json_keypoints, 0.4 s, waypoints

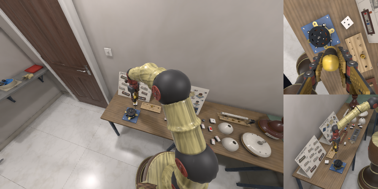R 577 301 270, 0 1 -100, 83 -56 0, 31. Base. Camera 54 200 958, 64 4 -77, 7 -100 0
{"arm": {"points": [577.0, 300.2, 389.9, 556.4, 315.1, 269.9, 598.3, 286.6, 269.9]}, "base": [0.0, 0.0, 0.000]}

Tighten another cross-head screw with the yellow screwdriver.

{"arm": {"points": [573.1, 308.1, 401.9, 552.2, 306.1, 281.9, 593.4, 311.0, 281.8]}, "base": [0.2, -0.5, 0.001]}
